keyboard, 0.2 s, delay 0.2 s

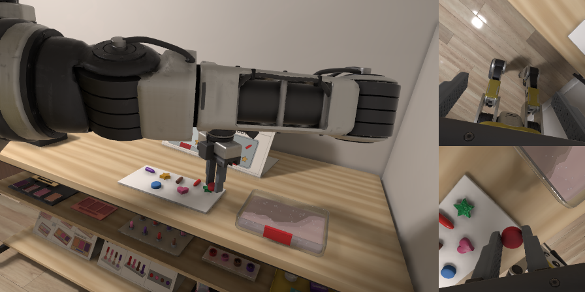R 19 327 579, -1 100 0, 59 1 -81, 27. L -421 93 564, 0 100 0, 100 0 8, 110. Base. Camera 403, 4 36 93, 100 -10 0

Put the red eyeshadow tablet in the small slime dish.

R> d34 f6 s14 e4 x27
